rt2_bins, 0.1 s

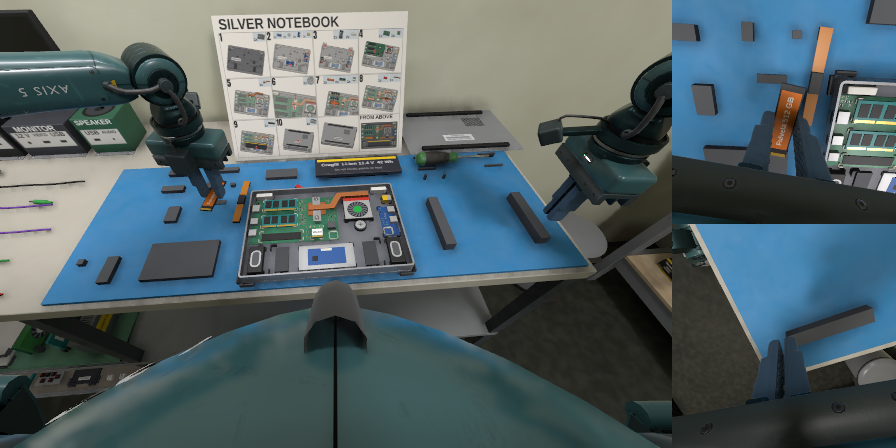R 402 -364 101, 0 0 -100, 100 -5 0, 4. L 477 235 75, 0 0 -100, -10 -99 0, 21. Base. Head 0 52. Camera 105 0 440, 62 0 -78, 0 -100 0

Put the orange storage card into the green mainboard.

0 128 128 128 128 128 128 239 123 117 128 129 128 100 232 128 128 128 128 128
